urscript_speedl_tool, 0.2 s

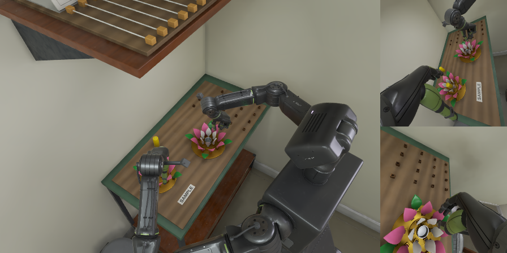R 96 1060 843, -16 98 -10, 86 19 48, 17, tips 15 31 125, 24 63 126, 6 63 126, -10 40 65, -22 40 58. L -133 882 513, 0 100 0, 2 0 -100, 96, tips 15 12 123, 21 -106 124, 4 -106 125, -13 -107 122, -28 -104 102. Base. Camera 1192, -3 78 63, 100 4 0

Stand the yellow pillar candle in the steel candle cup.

speedl(in_tool([-0.001, -0.013, -0.047, 0.00, 0.00, 0.00]), a=5) # right
rq_move(210) # right
set_thumb([0.000, 0.000, 0.000]) # right
set_index([0.000, 0.000, 0.000]) # right
set_middle([0.000, 0.000, 0.000]) # right
set_ring([0.000, 0.000, 0.000]) # right
set_little([0.000, 0.000, 0.000]) # right
speedl(in_tool([0.000, 0.000, 0.000, 0.00, 0.00, 0.00]), a=5) # left
rq_move(0) # left
set_thumb([0.000, 0.000, 0.000]) # left
set_index([0.000, 0.000, 0.000]) # left
set_middle([0.000, 0.000, 0.000]) # left
set_ring([0.000, 0.000, 0.000]) # left
set_little([0.000, 0.000, 0.000]) # left
set_base([0.000, 0.000, 0.00])
